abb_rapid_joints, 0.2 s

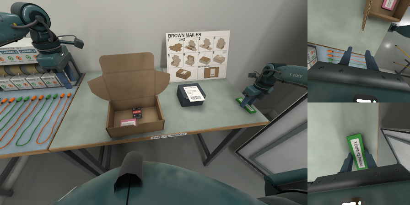R joints 95 64 -122 57 -72 67 -16, 472 -578 864, 1 0 -100, 8 -100 0, 35. L joints 101 42 -91 80 -83 98 -50, 534 256 1058, -1 1 -100, -100 -3 1, 40. Torso joints 404. Base. Head -8 46. Camera 109 -12 1333, 69 -10 -72, -15 -99 0
T_ROB_R: MoveAbsJ [94.6,64.4,-122.5,56.6,-71.7,67.3,-16.4], vmax, fine, tool0;
T_ROB_R: g_MoveTo 35.2;
T_ROB_L: MoveAbsJ [100.9,42.0,-91.0,79.6,-83.3,98.4,-50.1], vmax, fine, tool0;
T_ROB_L: g_MoveTo 39.9;
Set_torso [403.6];
Set_base [0.0,0.0,0.0];
Set_head [-8.5,45.7];

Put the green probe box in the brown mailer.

T_ROB_R: MoveAbsJ [100.0,66.1,-121.8,58.9,-74.3,72.4,-15.2], vmax, fine, tool0;
T_ROB_R: g_MoveTo 33.0;
Set_base [-0.1,0.2,0.0];
